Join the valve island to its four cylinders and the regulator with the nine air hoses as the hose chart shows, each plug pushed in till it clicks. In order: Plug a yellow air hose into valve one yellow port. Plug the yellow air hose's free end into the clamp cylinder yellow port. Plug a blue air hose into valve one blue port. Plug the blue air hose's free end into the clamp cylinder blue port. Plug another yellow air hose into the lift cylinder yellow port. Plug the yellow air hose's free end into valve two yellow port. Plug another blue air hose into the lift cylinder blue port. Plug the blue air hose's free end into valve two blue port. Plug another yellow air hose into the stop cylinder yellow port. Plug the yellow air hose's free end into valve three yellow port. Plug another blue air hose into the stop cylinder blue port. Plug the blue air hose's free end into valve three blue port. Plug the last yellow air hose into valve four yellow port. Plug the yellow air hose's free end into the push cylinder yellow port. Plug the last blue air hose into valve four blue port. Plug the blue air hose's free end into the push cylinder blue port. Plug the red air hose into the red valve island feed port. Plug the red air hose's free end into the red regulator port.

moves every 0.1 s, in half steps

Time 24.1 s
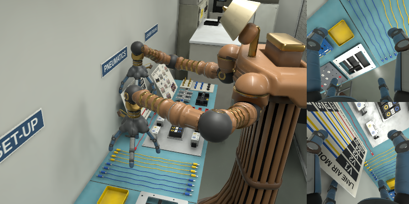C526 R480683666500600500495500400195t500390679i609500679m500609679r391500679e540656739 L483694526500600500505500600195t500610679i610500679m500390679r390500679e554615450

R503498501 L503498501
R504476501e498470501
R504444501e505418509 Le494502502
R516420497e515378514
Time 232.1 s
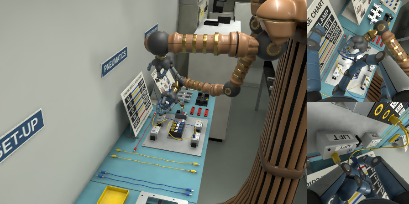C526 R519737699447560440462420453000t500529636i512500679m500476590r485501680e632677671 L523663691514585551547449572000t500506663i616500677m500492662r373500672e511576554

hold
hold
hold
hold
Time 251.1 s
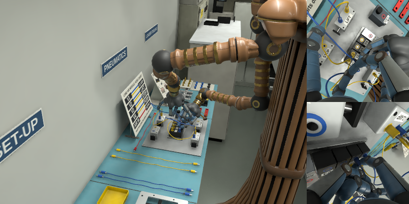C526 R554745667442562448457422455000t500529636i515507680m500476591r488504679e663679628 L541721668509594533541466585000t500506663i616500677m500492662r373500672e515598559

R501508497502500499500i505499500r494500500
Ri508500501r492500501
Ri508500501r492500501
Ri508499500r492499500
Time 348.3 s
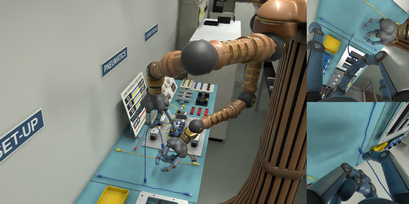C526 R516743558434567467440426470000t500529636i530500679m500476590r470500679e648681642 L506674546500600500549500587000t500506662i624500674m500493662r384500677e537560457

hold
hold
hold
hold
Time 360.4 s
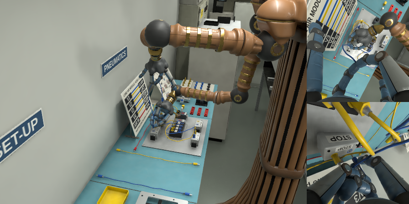C526 R508738658446561442458421455000t500529636i512500679m500476590r485500679e640681654 L511661650509594532552468579000t500507663i624500674m501493662r384500677e509560529

hold
hold
hold
hold
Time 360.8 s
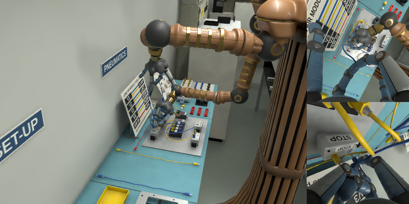C526 R508738658446561442458421455000t500529636i512500679m500476590r485500679e640681654 L511660650509594532552468579000t500507663i624500674m501493662r384500677e509560529

hold
hold
hold
hold
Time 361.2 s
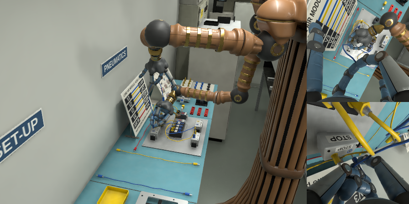C526 R508738658446561442458421455000t500529636i512500679m500476591r485500679e640681654 L511660650509594532552468579000t500507663i624500674m501493662r384500677e509560529

hold
hold
hold
hold
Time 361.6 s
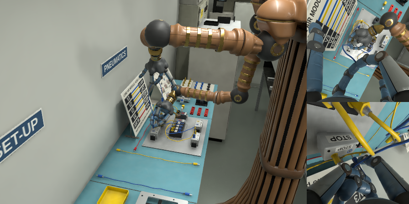C526 R508738658446561442458421455000t500529636i512500679m500476590r485500679e640681654 L511660650509594532552468579000t500507663i624500674m501493662r384500677e509560529

hold
hold
hold
hold
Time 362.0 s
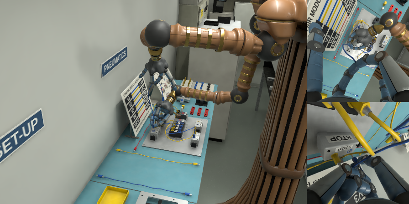C526 R508738658446561442458421455000t500529636i512500679m500476591r485500679e640681654 L511660650509594532552468579000t500507663i624500674m501493662r384500677e509560529

hold
hold
hold
hold
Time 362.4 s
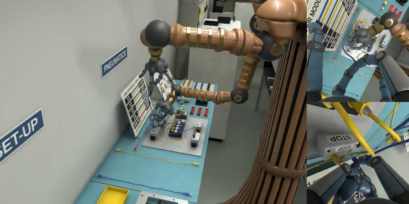C526 R508738658446561442458421455000t500529636i512500679m500476590r485500679e640681654 L511660650509594532552468579000t500507663i624500674m501493662r384500677e509560529

hold
hold
R503502498499500503500 L503504498
R506508499498500504500 L503508498
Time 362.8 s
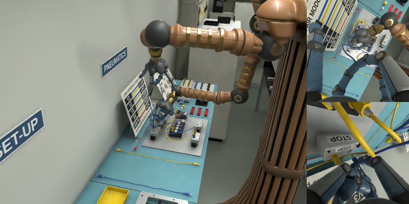C526 R508738658445560442459420455000t500529636i512500679m500476590r485500679e640681654 L512661650509594532552468580000t500507663i624500674m501493662r384500677e509560529

R506510499498500504500 L502508499
R503506498 L502506499
R502506499 L502506499
R502506499 L503506498
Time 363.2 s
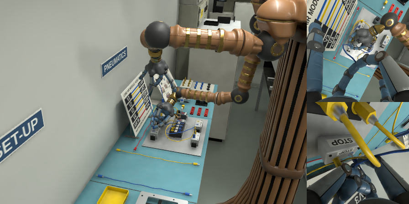C526 R509740658445559441460419456000t500529636i512500679m500476591r485500679e641681654 L511663650509594532552468579000t500507663i624500674m501493662r384500677e508561529

R502506499 L503506498
R502506499 L502506499
R502508499 L502508499
R503510501 L503510498
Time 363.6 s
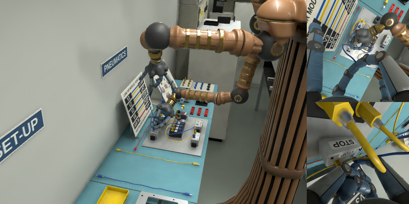C526 R509742658445559441460419456000t500529636i512501679m500476590r485501679e641681654 L511665650509594532552468579000t500507663i624500674m501493662r384500677e508562530

R504512500 L503510498
R503514498 L502508499
R503516498
R503516498
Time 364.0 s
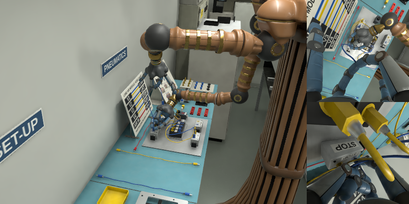C526 R509744658444559441461419456000t500529636i512504679m500476591r485504679e640681654 L512667650509594532552468579000t500507663i624500674m501493662r384500677e508564530

R503516498
R503516498
hold
hold
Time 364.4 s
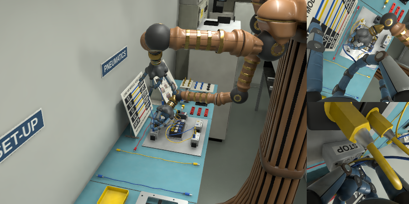C526 R509745658444559441461419456000t500529636i512505679m500476590r486505679e640681654 L512667650509594532552468579000t500507663i624500674m501493662r384500677e508564530

hold
hold
hold
hold
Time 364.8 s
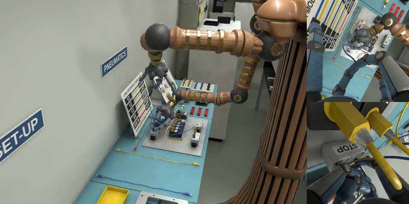C526 R509745658444559441461419456000t500529636i512505679m500476590r485505679e640681654 L512667650509594532552468579000t500507663i624500674m501493662r384500677e508564530

hold
hold
Ri508500501r492500501
hold
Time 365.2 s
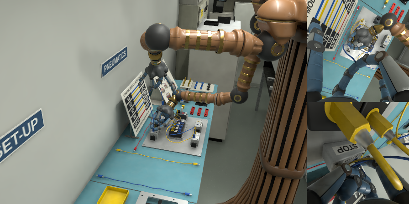C526 R509746658444559441460419456000t500529636i515505679m500476590r483505679e640681654 L511667650509594532552468579000t500507663i624500674m501493662r384500677e508564530

Ri508500500r492500500
Ri508499500r492499500
Ri508497500r492497500
Ri509496500r493496500
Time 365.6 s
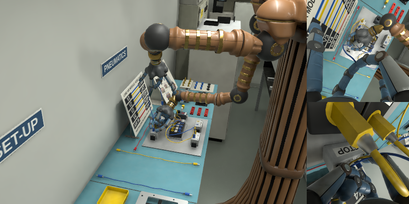C526 R509746658445559441460419456000t500529636i524503679m500476590r473503679e640681654 L511667650509594532552468579000t500507663i624500674m501493662r384500677e508563530

hold
Rr498498500
hold
hold
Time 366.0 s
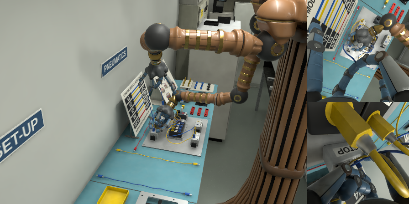C526 R509746658445559441460419456000t500529636i529501678m500476590r470501679e640681654 L511667650509594532552468579000t500507663i624500674m501493662r384500677e508563530

Ri501499500
hold
hold
hold
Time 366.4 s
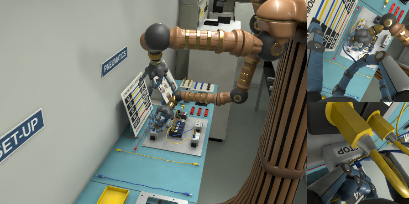C526 R509746658445559441460419456000t500529636i529500678m500476590r470501679e640681654 L511667650509594532552468579000t500507663i624500674m501493662r384500677e508563530

hold
hold
hold
R511484510
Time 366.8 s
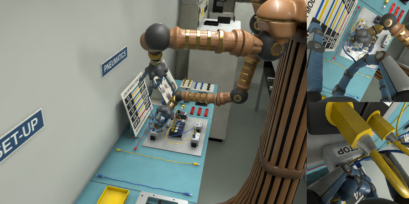C526 R509746658445559441460419456000t500529636i529500678m500476590r470501679e640681654 L511667650509594532552468579000t500507663i624500674m501493662r384500677e508563530

R522468520
R523448521
R517432516
R511422510
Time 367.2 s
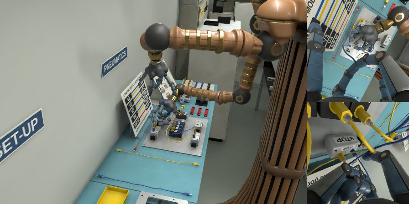C526 R513734663444559442460420456000t500529636i530500678m500476590r470501679e643681653 L512667650509594532552468579000t500507663i624500674m501493662r384500677e508563530

R509418506
R509414506 L502500499
R509414506 L502502499
R506414506 L503504498
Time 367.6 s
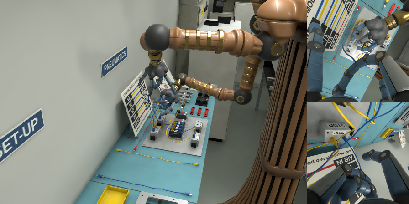C526 R515716664444560442460420456000t500529636i530500678m500476590r470501679e645681652 L511667650509594532552468579000t500507663i624500674m501493662r384500677e508564530

R508414505 L503506498
R511414503 L503506498
R518418498 L502508499
R532426487499498498500 L503508498
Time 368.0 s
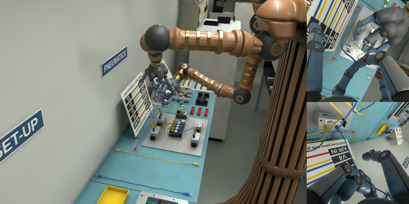C526 R518698665444560442460420456000t500529636i530500678m500476590r470501679e644681653 L511669650509594532552468580000t500507663i624500674m501493662r384500677e508565530

R546436476501498497500 L503508498
R550448471 L503506498
R549458469499500498500 L503506498
R541468475499500498500 L503504498
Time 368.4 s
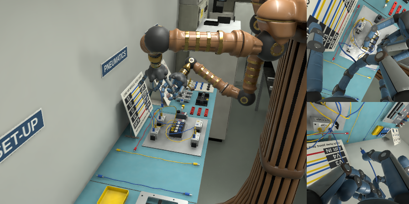C526 R528687659445561443458421455000t500529636i530500678m500476590r470501679e650682649 L512671650509594532552468579000t500507663i624500674m501493662r384500677e508566531

R532476480 L502502499
R517486489499498498500
R507496496
R502500499500498500500
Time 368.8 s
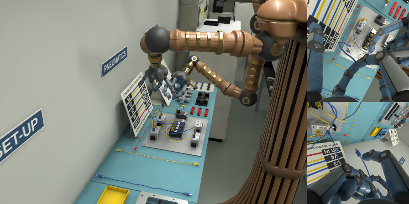C526 R531685657446562443458421455000t500529636i530500678m500476590r470501679e652682647 L511671650509594532552468579000t500507663i624500674m501493662r384500677e508566531

hold
hold
hold
R503498498 L505498497
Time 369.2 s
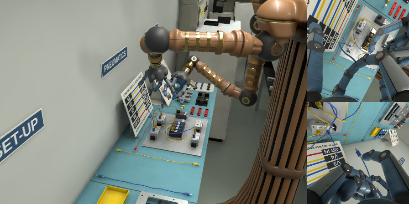C526 R531685657446562442458421455000t500529636i530500678m500476590r470501679e652682647 L512671650509594532552468579000t500507663i624500674m501493662r384500677e508566531

R503498498
hold
hold
hold
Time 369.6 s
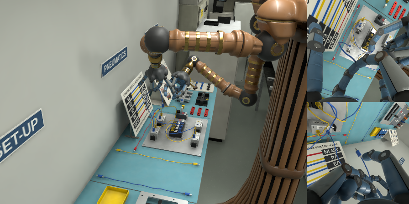C526 R531685657446562442458421455000t500529636i530500678m500476590r470501679e652682647 L512671650509594532552468579000t500507663i624500674m501493662r384500677e508566531

hold
hold
hold
hold
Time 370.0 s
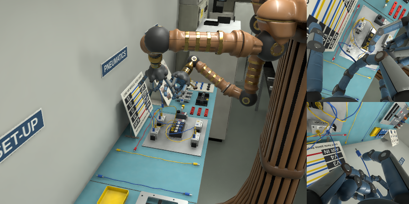C526 R531685657446562442458421455000t500529636i530500678m500476590r470501679e652682647 L512671650509594532552468579000t500507663i624500674m501493662r384500677e508566531

hold
hold
R501500497
R492506486500500496500
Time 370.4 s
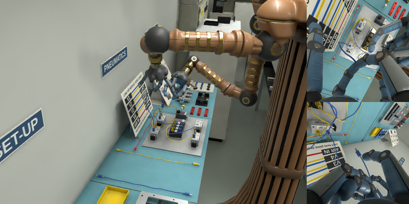C526 R531685657446562442458421455000t500529636i530500678m500476590r470501679e652682647 L512671650509594532552468579000t500507663i624500674m501493662r384500677e508566531

R481514477501500490500
R475520471502500487500
R471522469502500487500
R474520469501500490500
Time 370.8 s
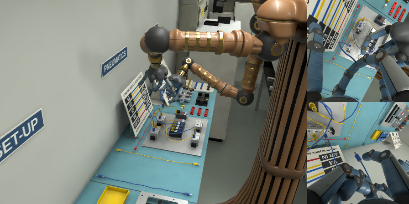C526 R525690651452567443451426455000t500529636i530500678m500476590r470501679e647682649 L512671650509594532552468580000t500507663i624500674m501493662r384500677e508566531

R479516473500500493500
R482512476 L503496498
R484508477
R492504486
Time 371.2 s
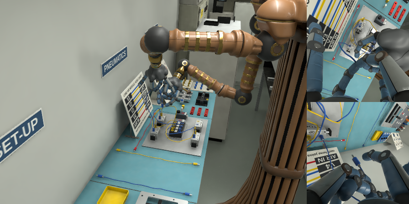C526 R521693646454568442449427455000t500529636i530500678m500476590r470501679e645682650 L512671650509594532552468579000t500507663i624500674m501493662r384500677e508566531

hold
R502498499
hold
hold
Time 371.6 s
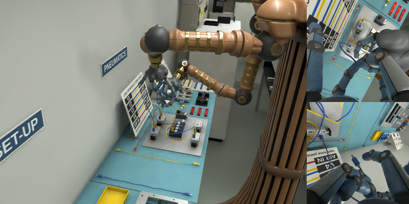C526 R521693646454568443449427455000t500529636i530500678m500476590r470501679e645682650 L512671650509594532552468579000t500507663i624500674m501493662r384500677e508566530

hold
hold
hold
hold
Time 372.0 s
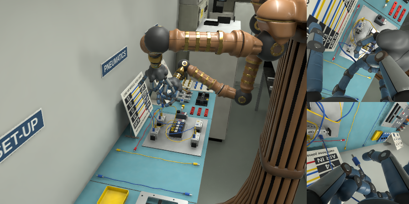C526 R521693646454568443449427455000t500529636i530500678m500476590r470501679e645682650 L512671650509594532552468579000t500507663i624500674m501493662r384500677e508566530

hold
hold
hold
hold
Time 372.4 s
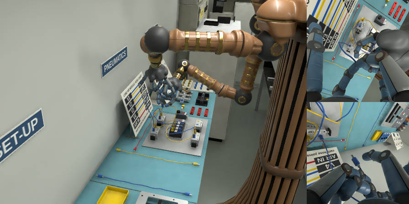C526 R521693646454568443449427455000t500529636i530500678m500476590r470501679e645682650 L512671650509594532552468579000t500507663i624500674m501493662r384500677e508566531

hold
Ri495500500r505499499
Ri492500500r508499500
Ri492500500r508500500
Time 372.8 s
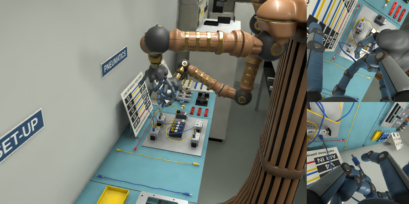C526 R521693646454568443449427455000t500529636i524500679m500476590r475500679e645682650 L512671650509594532552468579000t500507663i624500674m501493662r384500677e508566531

Ri492500500r508500500
Ri492500500r508500500
Ri492500499r509500498
Ri490500497r511500496
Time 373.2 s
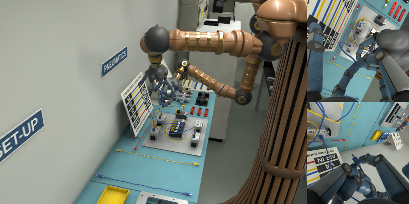C526 R521693646454568443449427455000t500529636i515500679m500476590r485500679e645682650 L512671650509594532552468579000t500507663i624500674m501493662r384500677e508566531

Ri488500496r512500495
Ri489500496r512500495
Ri488500495r512500495
Ri486500494r513500494
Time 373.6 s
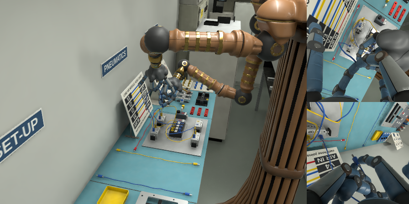C526 R521693646454568443449427455000t500529636i514500680m500476590r486500680e645682650 L512671650509594532552468579000t500507663i624500674m501493662r384500677e508566531

Ri486500493
Ri484500491r516500492
Ri482500490r518500490
Rr518500489
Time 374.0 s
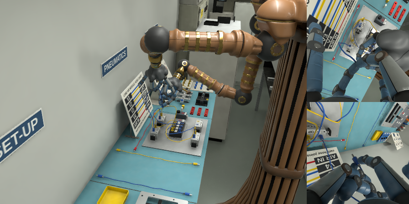C526 R521693646454568443449427455000t500529636i513500680m500476590r486500680e645682650 L512671650509594532552468579000t500507663i624500674m501493662r384500677e508566531

hold
hold
hold
hold
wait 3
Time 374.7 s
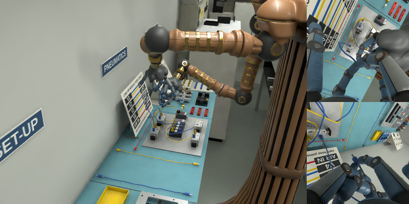C526 R521693646454568443449427455000t500529636i513500680m500476590r486500680e645682650 L512671650509594532552468579000t500507663i624500674m501493662r384500677e508566531

R520498513499502503500 L519500512500498500500
R540500530 L536502527502496499500
R555500543500502504500 L549502538503496498500
R562498551501504506500 L555502543502496496500
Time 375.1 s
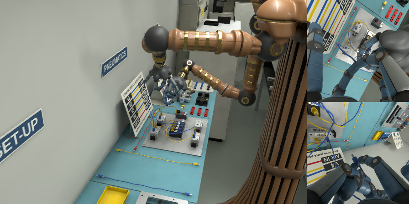C526 R529693653451566444450426455000t500529636i513500680m500476590r486500680e650682648 L519672656510594533549466580000t500507663i624500674m501493662r384500677e508566535

R570500556499504506500e531498474 L564504550502494496500
R573500561499504506500 L566504553503494498500
R578500565500504507500 L569504554503494498500
R578504562501502506500 L570506556503494498500
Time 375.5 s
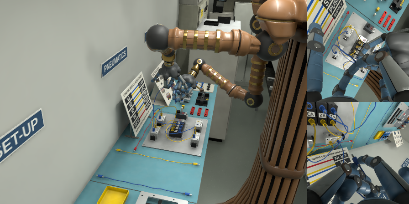C526 R545693666445564445453423457000t500529636i513500680m500476590r486500680e658681641 L534673668510593535544464582000t500507663i624500674m501493662r384500677e509568547

R575516560501502506500 L569520554503494498500
R569534554500502504500 L560538547503494498500
R544564534499502503500 L541566529503496498500
R520586513 L518586510
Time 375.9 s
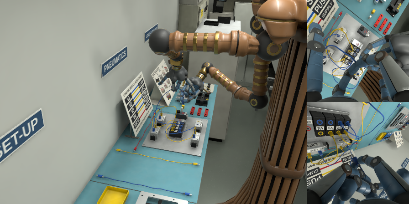C526 R557704676442561446455421458000t500529636i513500680m500476590r486500680e664680637 L544684678510592537541462583000t500507663i624500674m501493662r384500677e512575559

R506596501 L503596498
R500596496 L499596494
R499590494 L499592491
R501580494 L500582493
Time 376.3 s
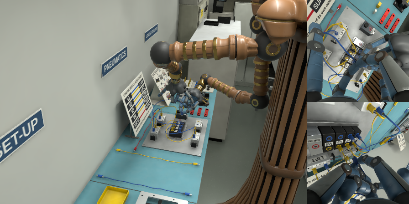C526 R556724676443561446455421458000t500529636i513500680m500476590r486500680e665680635 L544705677511592537541462583000t500507663i624500674m501493662r384500677e514589561

R502568496 L501568494
R502558496 L501556497
R501544497 L500546496
R501534497 L500534496
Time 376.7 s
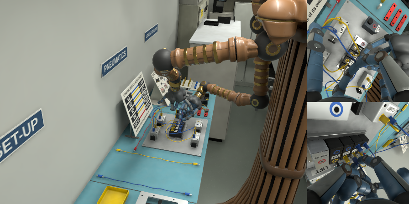C526 R556736676443561446455421458000t500529636i513500680m500476591r486500680e665680636 L544717677511592537541462583000t500507663i624500674m501493662r384500677e516598563

R501518497 L500516496
hold
hold
hold
